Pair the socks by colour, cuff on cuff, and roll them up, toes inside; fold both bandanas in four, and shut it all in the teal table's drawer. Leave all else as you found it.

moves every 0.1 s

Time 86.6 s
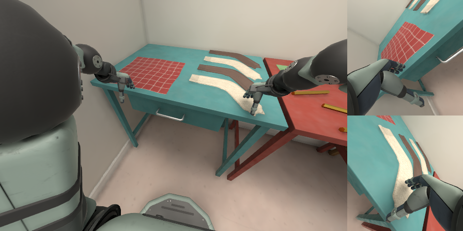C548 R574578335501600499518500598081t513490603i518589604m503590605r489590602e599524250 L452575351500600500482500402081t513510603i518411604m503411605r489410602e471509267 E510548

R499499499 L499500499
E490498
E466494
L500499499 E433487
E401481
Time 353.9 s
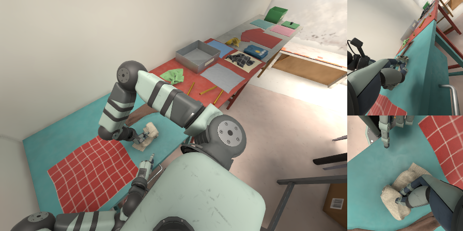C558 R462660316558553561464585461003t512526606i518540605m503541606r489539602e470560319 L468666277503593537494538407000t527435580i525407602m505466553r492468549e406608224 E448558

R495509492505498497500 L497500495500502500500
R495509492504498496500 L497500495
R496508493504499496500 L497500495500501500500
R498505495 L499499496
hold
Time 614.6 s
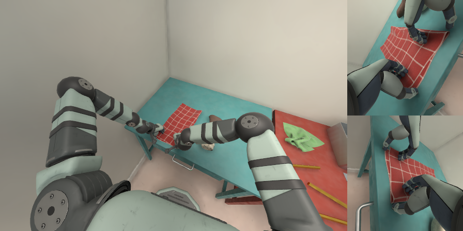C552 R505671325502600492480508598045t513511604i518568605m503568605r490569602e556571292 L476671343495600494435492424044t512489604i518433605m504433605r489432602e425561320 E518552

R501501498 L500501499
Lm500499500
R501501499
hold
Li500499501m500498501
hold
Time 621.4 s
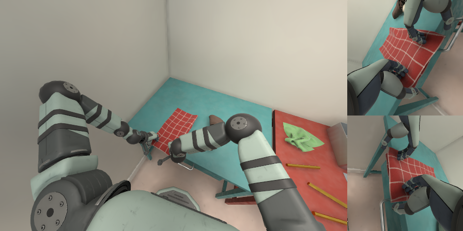C552 R498672312501600492481508598045t513510604i518568605m503568605r490569602e549573292 L468671329494600493435491424045t512490604i518432605m504432605r489432602e415561315 E518552

hold
Lm500499500
Li499501500
Ri500500499
R501499499 L500499499
R501495499e504501501 L500495499
R501492499e507501500 L500492499
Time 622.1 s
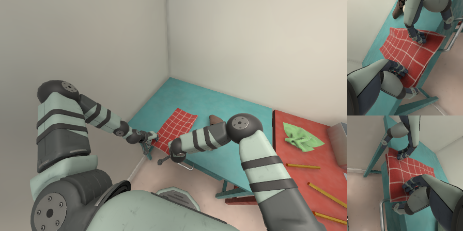C552 R498670312502600491480509598045t513510604i518568605m503568605r490569602e550572292 L468670329494600493435491424045t512490604i517433605m504432605r489432602e415560315 E518552

Ri500500501 Li500499500
hold
hold
hold
R500499499 L501499499
R500499498502500500500t500498500i500503500m500502500r500502500 L501499498502500499500t500502500i500497500m500498500r500497500
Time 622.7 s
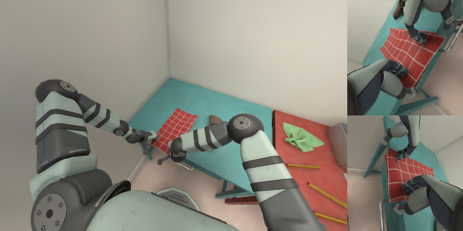C552 R498670312502600491480509598045t513510604i518568606m503568605r490569602e551573292 L468669329494600493435491424045t512490604i517432605m504432605r489432602e414560314 E518552

R500500497506500501500t500494500i500506500m500506500r500506500e502508500 L501500497505500495500t500506500i500494500m500494500r500494500
R499501495509500502500t500491500i500509500m500509500r500509500e506516501 L500501496508500492500t500509500i500491500m500491500r500491500
R498501494511500503500t500489500i500510500m500511500r500510500e504517499 L499502496510500491500t500511500i500489500m500489500r500489500
R499501494512500502500e502518499 L499502496510500491500t500510500i500490500m500490500r500490500
R499501494512500502500e503521499 L499502496510500491500
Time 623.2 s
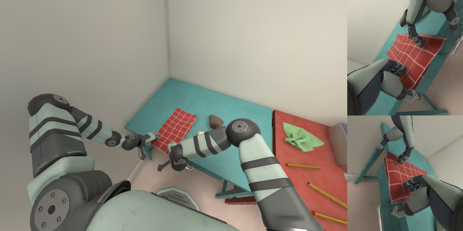C552 R497670311498600508480492598067t512500604i518579606m503579605r490579603e553580292 L468670328507599507435510425069t512501605i517420606m503420605r489419603e404570308 E518552

R499501495511500502500e505523497 L500503497511500491500
R500503497510500502500e505520497 L500505498511499491500
R501505499510501502500 L500506500511499490500
R501506499510501502500 L500506501512500490500
R500505499510500502500 L500506500512500490500
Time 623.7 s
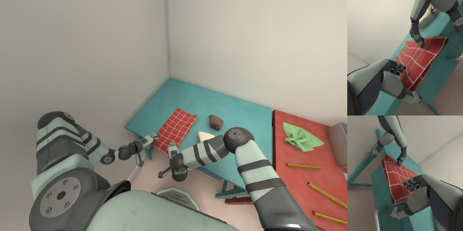C552 R496672310495596527482472594070t512498604i518580606m503581605r490580603e553589291 L467673328524593528439537430075t512504604i517417605m503417605r489417602e400586305 E518552

R499505498509499502500 L500507500512499489500
R500505498509500502500 L500508500512499489500e508536494
R500505499510500502500 L500507500512500490500e506534490
R500505501509500502500 L501506500511500491500e505530489
R499502506 L505503504e503517493
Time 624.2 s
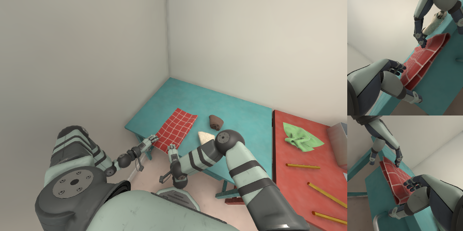C552 R496675311491590544482455588070t512498604i518580606m503581605r490580603e546592290 L468676329540579547448562441075t512504604i517417605m503417605r489417602e404604301 E518552

R499501511 L508501508e502505499
R499500514 L509500509500500500500e502501501
R499499514e495490501 L509500509e502501501
R499499513e499492501 L508499509e502500501
R499499512e499494501 L507499508e501500501
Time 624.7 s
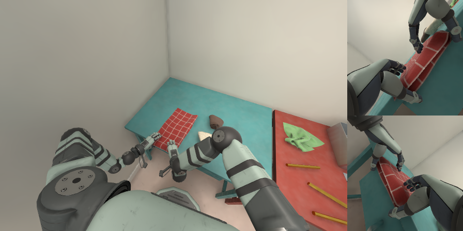C552 R495676319491589544483455588070t512498604i518580606m503581605r490580603e543587291 L472677335541578548449563441075t512504604i517417605m503417605r489417602e405605301 E518552

Re499496501 L504499504
hold
hold
hold
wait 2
L502500498
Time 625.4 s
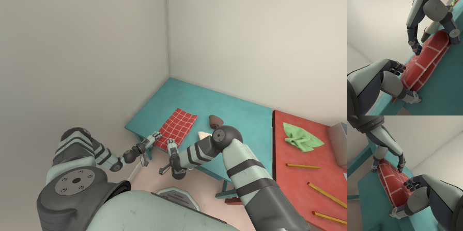C552 R495676320491589544483455588070t512498604i518580606m503581605r490580603e543586291 L473677336541578548449563441075t512504604i517417605m503417605r489417602e405605301 E518552

hold
hold
hold
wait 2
Re506502500
Re514504501
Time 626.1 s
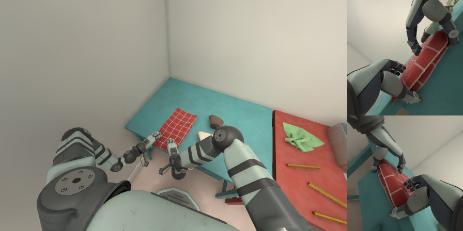C552 R495676320491589544483455588070t512498604i518580606m503581605r490580603e544587291 L473677336541578548449563441075t512504604i517417605m503417605r489417602e405605301 E518552

Re518506501
R501499500501499500500e516506500
Re514507499
Re514509498
Re511510498
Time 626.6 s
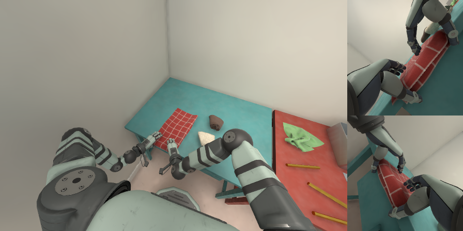C552 R495676320492589544482455587070t512498604i518580606m503581605r490580603e553591291 L473677336541578548449563441075t512504604i517417605m503417605r489417602e405605301 E518552

Re511511497
Re511513496
Re510515495
Re510517494
Re510520492
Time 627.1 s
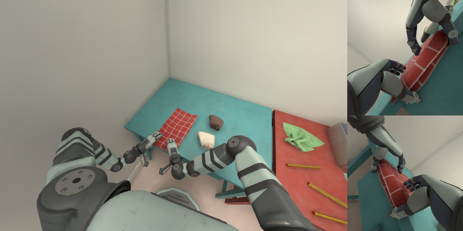C552 R495676320491589544482455588070t512498604i518580606m503581605r490580603e559598288 L473677336541578548449563441075t512504604i517417605m503417605r489417602e405605301 E518552

R500499500501500501500e510522490
R501499500e511524488
R501499499e512527486
Re512529483
R502499499e512531479
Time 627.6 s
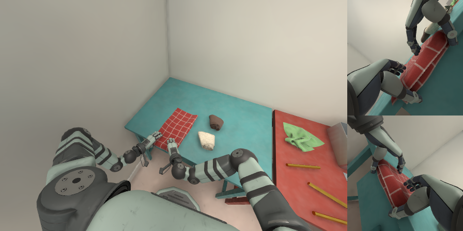C552 R495675320491589544483455588070t512498604i518580606m503581605r490580603e565612281 L473677336541578548449563441075t512504604i517417605m503417605r489417602e405605301 E518552

R502499499501500499500e511532475
Re509532471
R502501498502500500500t500503500i500499500m500498500r500499500e506530471 L500500499501500499500t500498500i500502500m500502500r500501500
R502502497506500501500t500506500i500496500m500495500r500496500e498520482 L499500497504500497500t500494500i500505500m500505500r500505500e500510494
R501502495510500502500 L498500496506500494500t500491500i500508500m500509500r500508500e499516489
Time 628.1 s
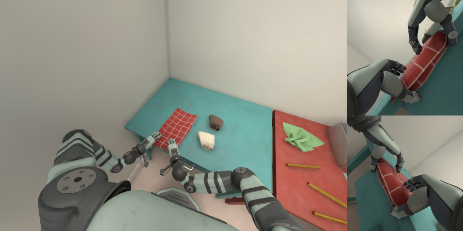C552 R495676320490587549483450585064t513501604i518578606m503578605r490578603e568627268 L472677335543575551451567444068t512501605i517420606m503420605r489419602e405607300 E518552

R500502494512500502500t500506500i500496500m500495500r500496500 L497501496507499493500t500490500i500510500m500511500r500510500e500518486
R500502494512500502500i500496500m500496500r500496500 L497501497508499493500t500495500i500504500m500505500r500504500e502519486
R501502494512500502500t500504500i500499500m500499500r500494500e491514486 L497501496508500494500t500496500i500504500m500504500r500504500e503518486
R501503494512500502500t500510500i500496500m500497500r500494500e493517480 L498501496508500494500t500497500i500501500m500501500r500505500e503518486
R502503494512500502500t500501500i500499500m500499500r500499500e493517479 L498500496508500493500t501492500i500504500m500502500r500506500e503519483
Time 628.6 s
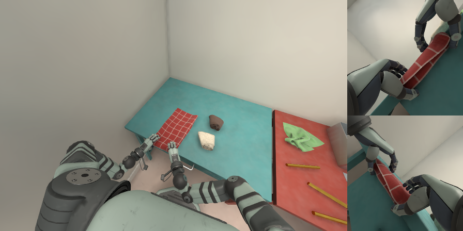C552 R495677318487573567486432572053t513508604i518573606m503573605r490571603e562634262 L471678334552561560461580454052t512492605i517428606m503428605r489429602e406617293 E518552

R501503494512500503500e492515479 L498500496508500493500t500499500i500502500r500501500e502519479
R501503495512500502500t499496500e491514479 L498500496508500493500t500496500i500503500m500502500r500502500e502519477
R501503494512500502500t499498500e490513479 L498500496508499493500t500503500i500499500m500501500r500498500e503520475
R501503494512500502500e488512479 L497501496507499493500i500499500e505520474
R501503495510500502500e488510480 L497501497507500494500t500503500e507517477
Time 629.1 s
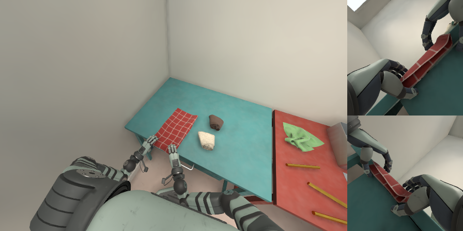C552 R495678316484556581489417555055t513506604i518573606m503573605r490573602e557641250 L469678332558545568471589466049t513491605i517429606m504430605r489429602e407628280 E518552

R501503496506500501500e492506486 L499501498
R500503498e496503492 L500502499e503505492
R500503499e499502495 L501502500e501503493
R501502499e500502496 L501502499e501503495
hold
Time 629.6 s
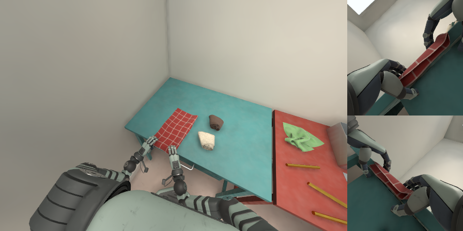C552 R495680316484553583489415552055t512506604i518573606m503573605r490573602e555644245 L469679332559542568472591468050t513492605i517429606m504430605r489429602e409631275 E518552

hold
R500500499
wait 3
Rt500501500i500501500
R501498500501499501500t500504500i500497500m500496500r500497500 L501498500501499500500t500496500i500503500m500504500r500504500
R502497501t500508500i500494500m500493500r500493500e502501498 L501497501502499499500t500493500i500506500m500505500r500507500
R502497501t500505500i500490500m500490500r500490500e504501497 L501497501500500500500t500490500i500510500m500505500r500510500e497499497
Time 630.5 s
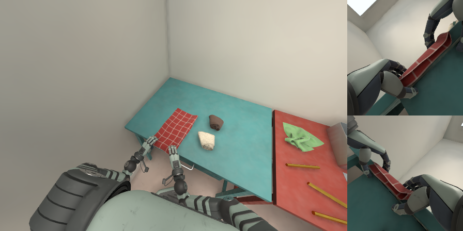C552 R495679316483552584490415551046t513510604i518569606m503569605r490568603e555644245 L469679333559541569473591469042t513488605i517433606m504433606r489433602e409632275 E518552

R502496499498500500500t500505500i500496500m500495500r500495500e507500498 L501496500498500502500t500496500i500505500m500505500r500505500e491494498
R501496499495500499500t500504500i500495500m500495500r500496500e511499501 L501495499497500503500t500496500i500505500m500505500r500504500e487489502
R501495500492500499500i500496500e513498502 L501495499495500505500m500502499r500504500e484486504
R501494501491500498500t500499500i500499500m500499500r500498500e514498501 L501494499494500506500t500490498i500507499m500502499r500505500e482482504
R501495501491500498500t500505499i500496499m500498499r500495500e512498502 L501493499494501506500t501482496i500510498m500504499r500505500e483482504
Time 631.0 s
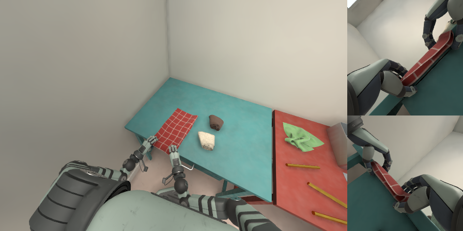C552 R496678317484561577488421560037t513514605i518563606m503563605r490563603e561643245 L469678333555551566467586461035t513486605i517440605m504438605r489440602e402625275 E518552

R500496499494500499500t501512498i499493498m500496499r500494500 L501494499496501503500t501480495i500510497m500505499
Rt500511499i499494499 Li500509498
Rt500506499i500497500m500498500 Lr500502500
Rt499504499i500497500m500498500r500497499
Rt499503500 Lt501479496i500507499
Rt499502500i500498500 Lt501480496i500506499m500501500
Rr500497500 Lt501481496r500502499
Ri500498500 Lt501483497i500504499
